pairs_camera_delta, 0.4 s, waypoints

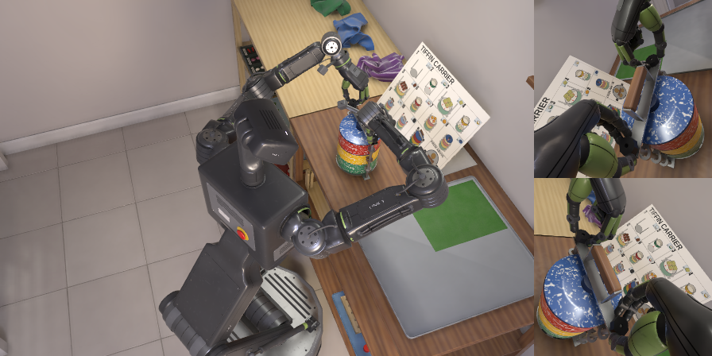R 351 -136 1649, 3 61 79, 58 -66 49, 23, tips 15 27 125, 24 64 125, 6 66 125, -10 40 66, -21 39 60. L 300 -271 1752, 4 60 80, -87 -38 33, 20, tips 15 -29 124, 24 -65 126, 7 -63 125, -10 -42 57, -22 -41 52. Base. Camera 2286, -4 -60 -80

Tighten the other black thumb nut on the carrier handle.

R: position x=+1 y=-1 z=+0 rotation rx=+1.2 ry=+18.9 rz=+25.2 grip=-18 thumb thumb_x=+2 thumb_y=+17 thumb_z=-5 index index_x=-1 index_y=-5 index_z=-2 middle middle_x=+0 middle_y=-7 middle_z=-3 ring ring_x=+0 ring_y=+0 ring_z=-2 little little_x=+1 little_y=+0 little_z=-3 | L: position x=+0 y=+0 z=+0 grip=-14 thumb thumb_x=+0 thumb_y=-3 thumb_z=-1 index index_x=+0 index_y=+3 index_z=-1 middle middle_x=+0 middle_y=+1 middle_z=-1 ring ring_x=+0 ring_y=+1 ring_z=+4 little little_x=+0 little_y=+1 little_z=+3
